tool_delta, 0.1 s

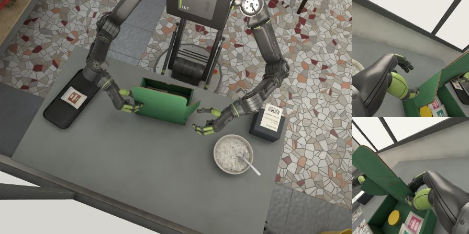R -107 977 377, 91 42 0, 0 0 -100, 2, tips 15 40 123, 23 57 125, 7 57 124, -10 43 56, -22 42 51. L 127 967 306, -87 42 24, 27 1 96, 50, tips 15 -14 124, 24 -80 125, 7 -80 125, -10 -41 66, -21 -39 60. Base. Camera 1134, 4 95 31, 100 -4 0

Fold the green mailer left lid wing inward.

R498499502500500500499t496525488i498489496m498486492r500500500l500500500 L500501500500500500500t500499500i500500500l500500500 B500500500
